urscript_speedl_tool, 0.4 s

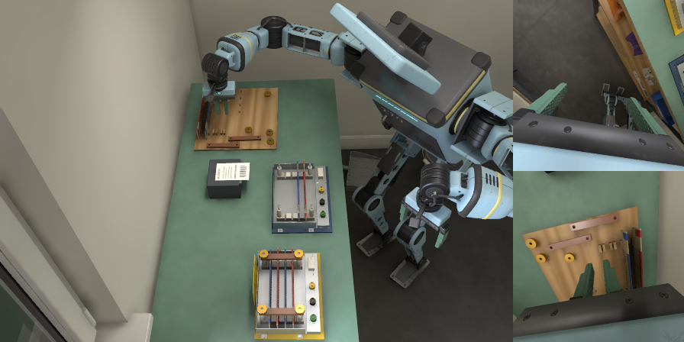R -218 1321 1428, 0 100 0, -100 0 4, 18. L 365 1244 828, 0 100 1, -65 -1 76, 110. Base. Camera 1445, -5 76 65, 100 7 0

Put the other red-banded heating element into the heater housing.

speedl(in_tool([-0.174, 0.163, 0.010, 0.02, -0.02, 0.02]), a=5) # right
rq_move(213) # right
speedl(in_tool([0.000, 0.000, 0.000, 0.00, 0.00, 0.00]), a=5) # left
rq_move(0) # left
set_base([0.000, 0.000, 0.000])
